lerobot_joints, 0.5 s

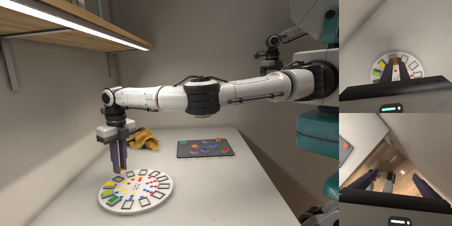R joints 152 26 -140 106 -40 71 -134, 407 -169 997, 0 0 -100, 0 -100 0, 128. L joints 83 78 -82 55 -91 85 -5, 425 685 834, 10 3 -99, 32 -95 0, 19. Torso joints 272. Camera -257 863 1165, 84 -49 -21, -52 -85 -8
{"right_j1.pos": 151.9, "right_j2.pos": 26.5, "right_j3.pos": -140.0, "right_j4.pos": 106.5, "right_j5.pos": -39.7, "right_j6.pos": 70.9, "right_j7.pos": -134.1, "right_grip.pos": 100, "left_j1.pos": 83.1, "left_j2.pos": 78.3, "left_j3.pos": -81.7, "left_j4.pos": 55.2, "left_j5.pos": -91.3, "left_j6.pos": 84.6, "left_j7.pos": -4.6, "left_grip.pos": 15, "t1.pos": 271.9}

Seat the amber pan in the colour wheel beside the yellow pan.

{"right_j1.pos": 151.9, "right_j2.pos": 26.5, "right_j3.pos": -140.0, "right_j4.pos": 106.4, "right_j5.pos": -39.6, "right_j6.pos": 70.9, "right_j7.pos": -134.1, "right_grip.pos": 100, "left_j1.pos": 82.4, "left_j2.pos": 77.6, "left_j3.pos": -81.8, "left_j4.pos": 52.5, "left_j5.pos": -91.6, "left_j6.pos": 83.7, "left_j7.pos": -3.4, "left_grip.pos": 10, "t1.pos": 271.8}
